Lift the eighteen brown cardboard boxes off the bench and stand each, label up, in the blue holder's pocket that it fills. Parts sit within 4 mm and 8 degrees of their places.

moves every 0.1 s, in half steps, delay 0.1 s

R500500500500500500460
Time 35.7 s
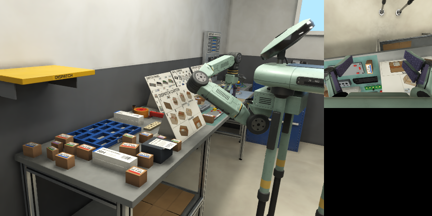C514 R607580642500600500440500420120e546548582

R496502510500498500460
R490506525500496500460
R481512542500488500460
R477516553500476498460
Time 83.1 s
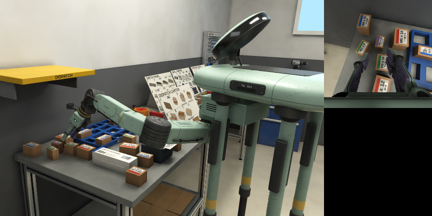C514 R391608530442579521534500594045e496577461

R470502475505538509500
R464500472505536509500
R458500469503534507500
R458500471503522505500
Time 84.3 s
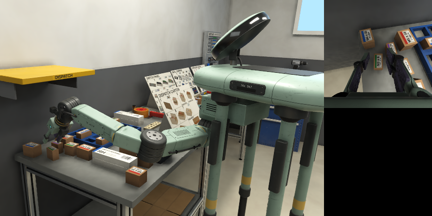C514 R378608521448573544564500577045e492588463

R500526500
R500540502
R500546500
R500540500
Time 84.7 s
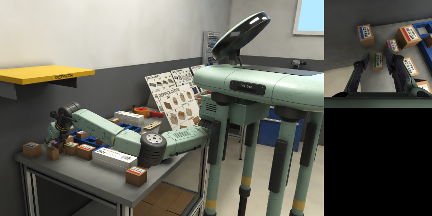C514 R378616521448573544564500577045e492592462

R500530500500500500476
R500516500
R500508498
hold
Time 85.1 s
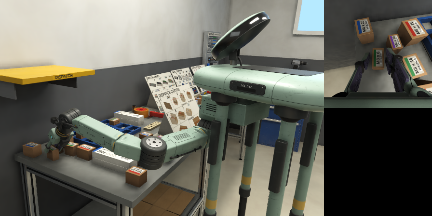C514 R378620521447573544564500577034e493594462

hold
hold
hold
hold
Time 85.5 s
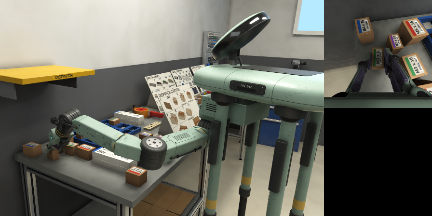C514 R378620521447573544564500577029e493594462

R500482500
R502462502
R505436507
R512420516
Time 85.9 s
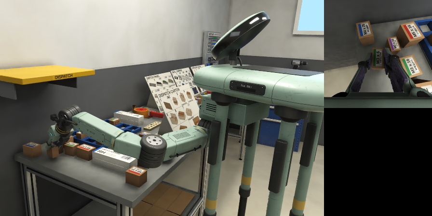C514 R378613521447573544564500577029e492590462

R534430542500498500500
R556456570500494500500
R568476584500488500500
R571490588500486500500e511472494
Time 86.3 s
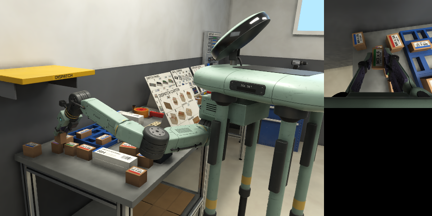C514 R391602536444573540559501581029e495581461

R569498586500486498500
R567500586500486498500
R568502584500488498500
R563506577500490500500
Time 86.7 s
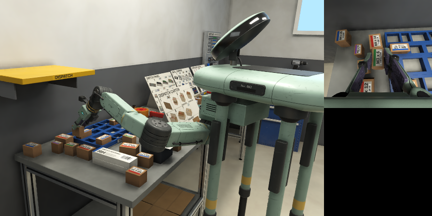C514 R403602552441573535552501586029e495575462

R545508558502494500500
R527510535
R512506516500500498500
R503502505
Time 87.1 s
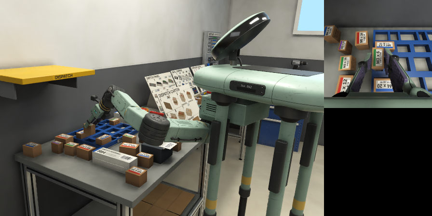C514 R410604561440573533549500587029e494572464

hold
hold
hold
R500518498
R500536498
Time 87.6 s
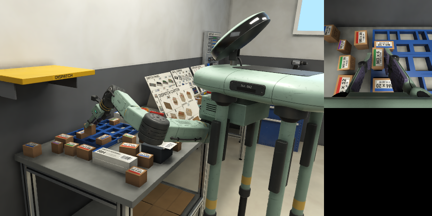C514 R411605561441573533549500587029e493573464

R500542500
R502538500
R502534500500498500500
R500528500
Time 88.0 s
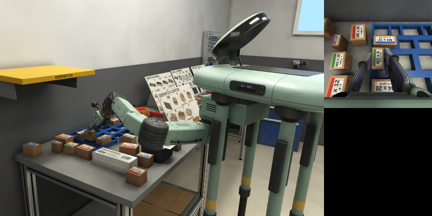C514 R411613561440573533549500587029e493577463

R500528500
R500526500
R500516500
hold
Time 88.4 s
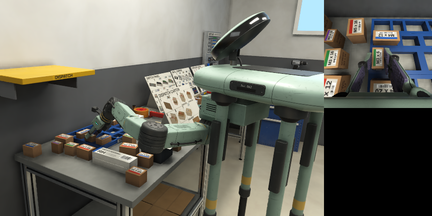C514 R411619561440573533548500588029e493580463

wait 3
R500502498
hold
hold
R498502500498500500510
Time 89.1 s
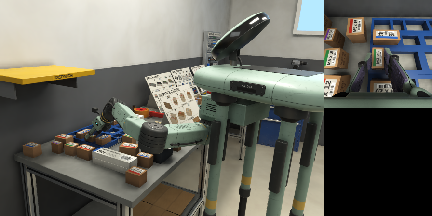C514 R411619561440573533548500587029e493580463

R498502500498500500509
hold
hold
hold
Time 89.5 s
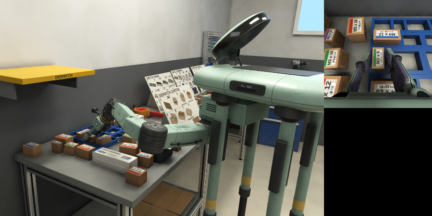C514 R410619561440573533548501587039e493580463

hold
R500484500
R500458500
R492444489500500498507
R474448470499500496500
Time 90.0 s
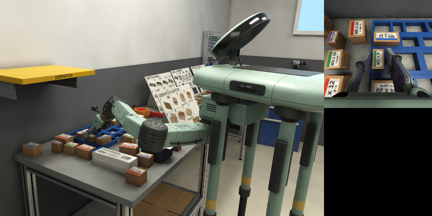C514 R410613561440573533548501587039e493576464

R452464446497500493500
R436482429495500491500
R427498422496500489500
R421506421494500489500
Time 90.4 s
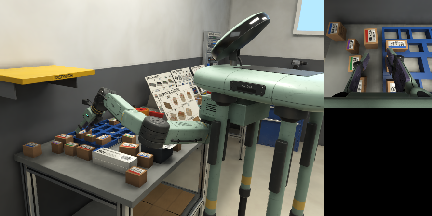C514 R399607548445577531549500587046e493576464

R419508436495500493500
R421506461
R432504483498498500500
R449502502
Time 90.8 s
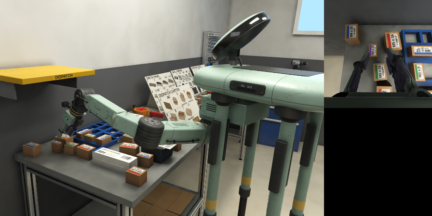C514 R382608536449581529549500587045e487578471

R468500509
R487500506
R498500502
hold
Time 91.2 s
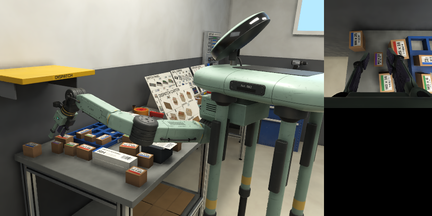C514 R377608537449581528548500588046e484578475

hold
hold
R500512502
R500526502
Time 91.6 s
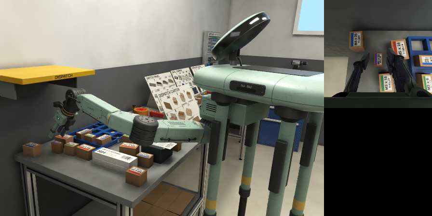C514 R377609538448581528548500588046e484578475

R500540500
R500544500
R500540500
R500530500500500500476
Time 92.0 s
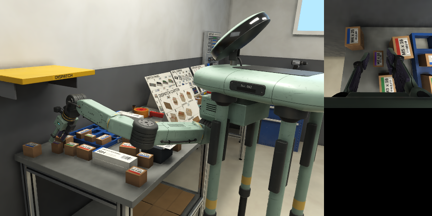C514 R377618538449581528548500588046e484582473

R500516500
R500506500
hold
hold
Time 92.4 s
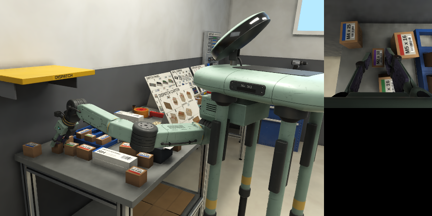C514 R377620538448581528548500588030e484583473

R500502500
hold
hold
hold
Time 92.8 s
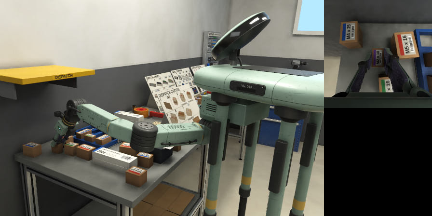C514 R377620538448581528548500588029e484583473

R500484500
R500466498
R505444497
R513434494
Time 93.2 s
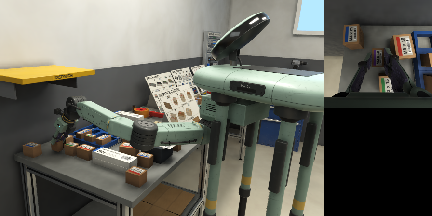C514 R377614537448581528548500588029e484580474

R535446481
R553468470
R565484464
R566488468
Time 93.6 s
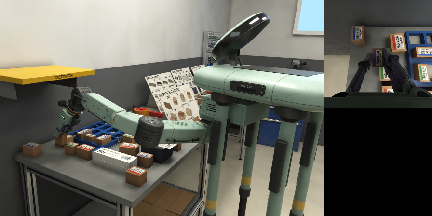C514 R389605531448581528548501588029e492576465

R563478484
R560470505497500495500
R564476541495498495500
R572490572493498495500
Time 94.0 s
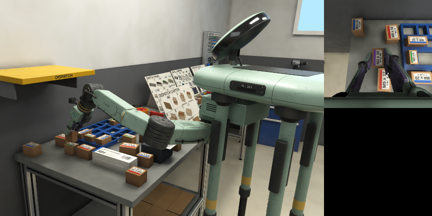C514 R401600533449582526547502588029e499571460

R566498592493500495500
R553502598495500495500
R534504605497500495500
R517502610
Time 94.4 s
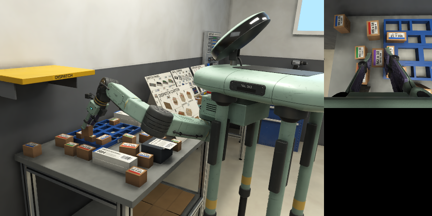C514 R412600554451585522547504588029e494564468

R502502614500502498500
R491502610502502498500
R482502611504502501500
R480504612506502503500
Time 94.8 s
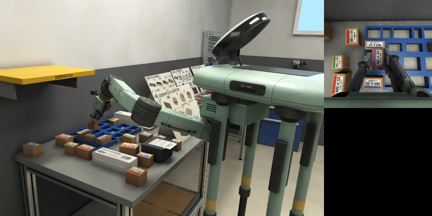C514 R411601578453585523548503588029e483561485

R480504612506502503500
R484502611506502503500
R488502614505502505500
R492502612505500507500
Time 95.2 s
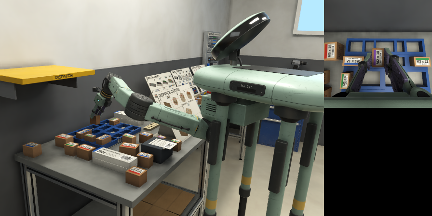C514 R407602602452584526549501587029e476562505

R497500607505500507500
R501500595
R501506569503500505500
R500512540
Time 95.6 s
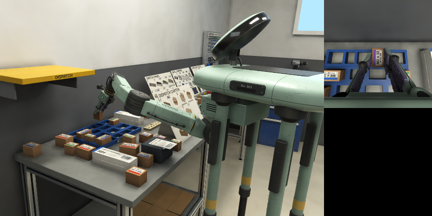C514 R407603622449581528549500587029e473563522

R499510516
hold
hold
R500498500
hold
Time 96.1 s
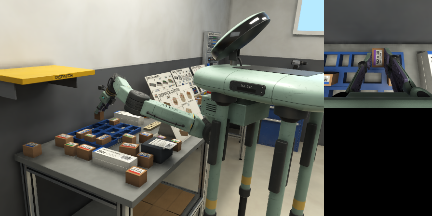C514 R407604624449581529549500587029e473564524

hold
R500518500
R498534500
R498542500
R500538500
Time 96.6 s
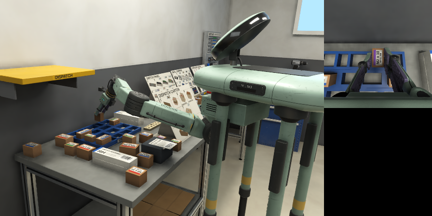C514 R407608624449581529549500587029e472566523

R500534500
R500528500
R500528500
R500528500
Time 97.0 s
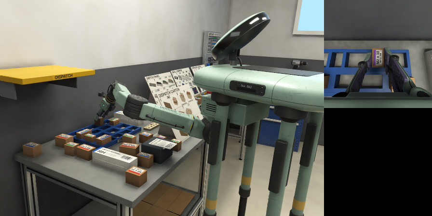C514 R407616624449581529549500587029e471569523

R500518500
hold
hold
R500502500500500500510
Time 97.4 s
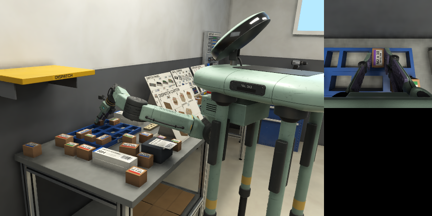C514 R407618624449581529549500587029e471570523

R500502500500500500509
hold
hold
R500494500
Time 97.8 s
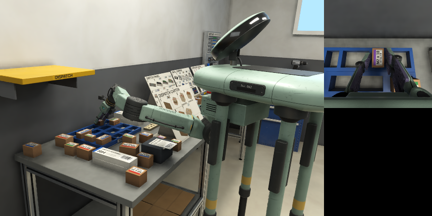C514 R407619624449581529549500587039e471570523

R500472500
R503450496500500500513
R517442484498500498500
R532450467497500495500
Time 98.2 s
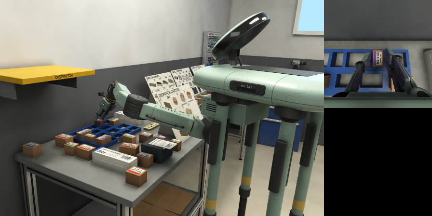C514 R408610623449581528549500587043e472566522

R549462445494502489500
R564472429489502480500
R573484423486502475500e513484445
R575494421484502473500e504510450
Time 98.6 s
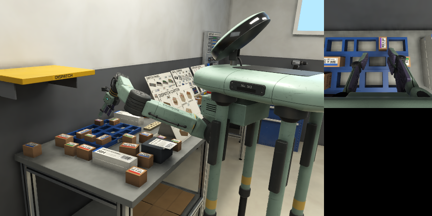C514 R421604610459588523550500587052e475561510

R576500417482502471500e504516452
R576504419482504471500
R576502419482504471500
R575502421482502471500
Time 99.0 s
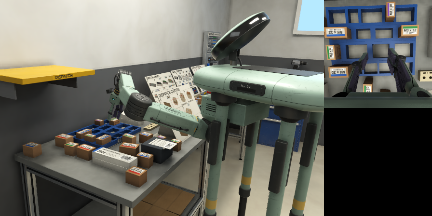C514 R437604592478597513552500585052e477562499

R573504421482502471500
R576506419482504471500
R571512422485502477500
R563518433490502484500
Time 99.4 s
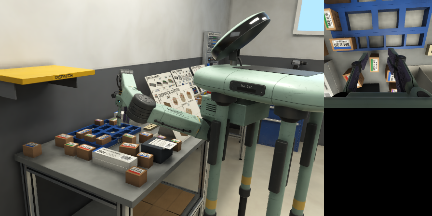C514 R453605575495600503554500584052e481562489

R544524454493500491500
R524524474
R510516489499500496500
hold
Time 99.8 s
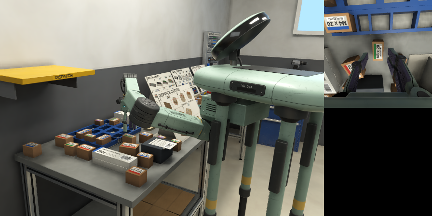C514 R459609569499600500554500584052e484563483

R500502500
hold
hold
hold
R500512500
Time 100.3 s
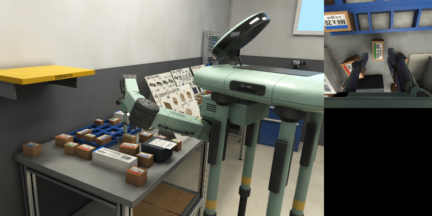C514 R459609569500600500554500584052e483564483

R500526500
R498540500
R498546500
R500540500
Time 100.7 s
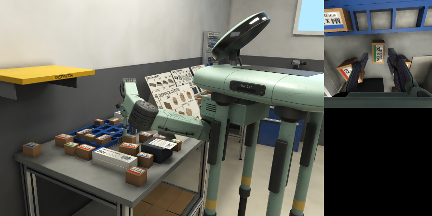C514 R459617569500600500554500584051e483567482

R500530500500500502476
R500516500
R500506500500500500500
hold
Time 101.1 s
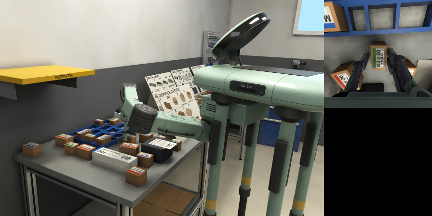C514 R459621569500600500554500584040e482569482

hold
hold
hold
hold
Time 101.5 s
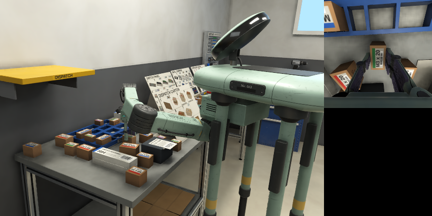C514 R459621569500600500554500584036e482569482

R500484500
R500464502
R497436504
R495418507500502500500
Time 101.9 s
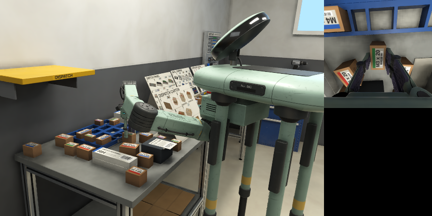C514 R459611569500600500554500584035e483565483

R478422523500510500500
R461438540500520500500
R459462544500530500500
R465480539500534502500
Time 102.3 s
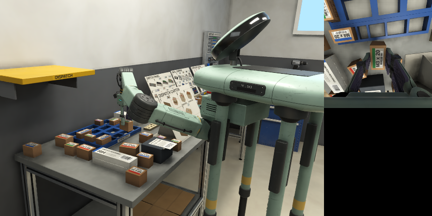C514 R452600576501600500565500576035e480560493

R470490534500536502500
R471494532500538500500
R471496530500538500500
R471496530500538502500
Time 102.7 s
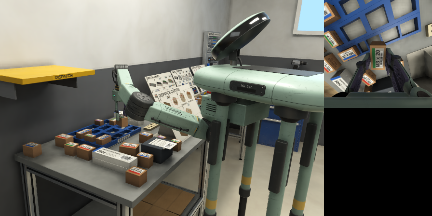C514 R446599583501600500584499555035e477562502

R471498532502538502500
R471498532502538500500
R471500532500538500500
R471500530500536502500
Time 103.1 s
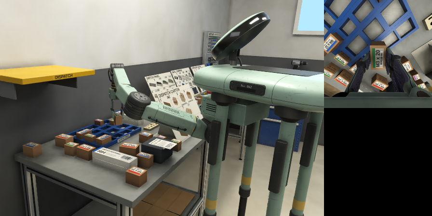C514 R439598590501600500596499529035e474564511

R471500532500536502500
R471500532502538502500
R473500532502538500500
R471500532500538500500
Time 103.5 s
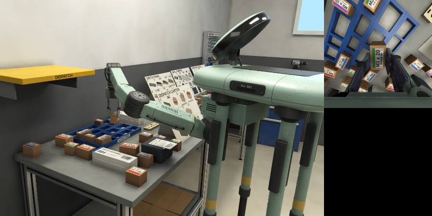C514 R433598596501600500600499501035e473565520

R471500532500538502500
R471502532500538502500
R471504532502538502500
R468506533502538502500
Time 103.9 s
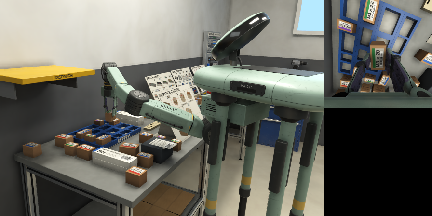C514 R427599603501600500596499473035e473566531

R464510537500536502500
R461516540500532500500
R470524534500520502500
R480526521500510502500
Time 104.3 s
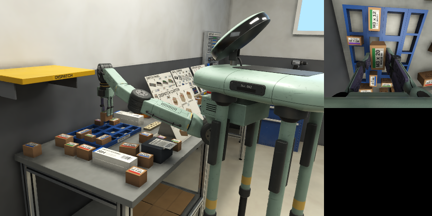C514 R419603611501600500588499452035e474567545

R491516509
hold
hold
R500498500
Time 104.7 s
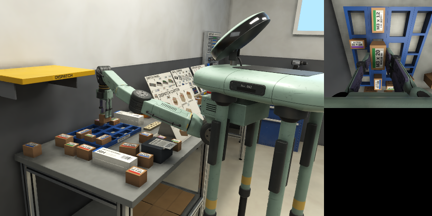C514 R418605612500600500587500451035e475569546

R500502500
R500516500
R500534500
R500542500
R500540500
